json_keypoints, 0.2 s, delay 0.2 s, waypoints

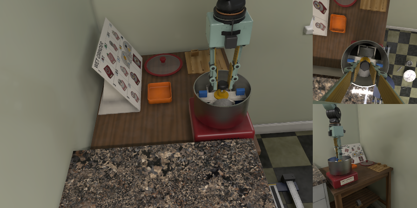R 633 412 243, -1 1 -100, -1 -100 -1, 39. Camera -89 592 850, 72 6 -69, -1 -100 -10
{"arm": {"points": [634.0, 411.2, 363.0, 633.5, 441.2, 243.2, 632.8, 382.6, 242.9]}}

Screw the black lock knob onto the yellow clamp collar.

{"arm": {"points": [635.2, 411.0, 354.1, 634.6, 434.3, 234.2, 634.1, 389.2, 234.0]}}
